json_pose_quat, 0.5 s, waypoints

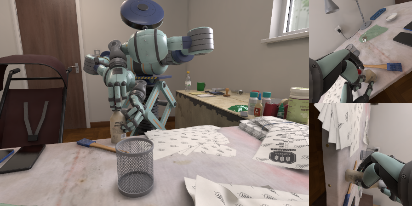R 552 254 52, 79 -26 -56, 34 94 5, 22, tips 16 28 124, 24 64 125, 5 66 124, -10 43 56. L 564 241 130, -3 2 -100, -76 -65 1, 18, tips 16 -30 124, 24 -63 125, 5 -64 125, -10 -40 62. Camera 1001 667 260, -83 -51 -20, -52 85 -1
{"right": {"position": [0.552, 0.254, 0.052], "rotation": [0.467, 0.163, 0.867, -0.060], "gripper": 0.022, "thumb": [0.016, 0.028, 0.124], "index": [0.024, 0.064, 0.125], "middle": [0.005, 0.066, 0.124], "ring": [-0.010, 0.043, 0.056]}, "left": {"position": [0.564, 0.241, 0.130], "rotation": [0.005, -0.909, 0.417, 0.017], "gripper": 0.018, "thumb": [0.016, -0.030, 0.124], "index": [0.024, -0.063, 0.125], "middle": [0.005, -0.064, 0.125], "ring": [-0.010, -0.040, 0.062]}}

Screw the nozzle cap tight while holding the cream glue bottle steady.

{"right": {"gripper": 0.007, "thumb": [0.019, 0.056, 0.114], "index": [0.022, 0.049, 0.120], "middle": [0.005, 0.054, 0.120]}, "left": {"position": [0.563, 0.241, 0.130], "rotation": [0.006, -0.645, 0.764, 0.010], "gripper": 0.002, "thumb": [0.017, -0.057, 0.113], "index": [0.021, -0.050, 0.120], "middle": [0.005, -0.050, 0.120], "ring": [-0.010, -0.041, 0.058]}}
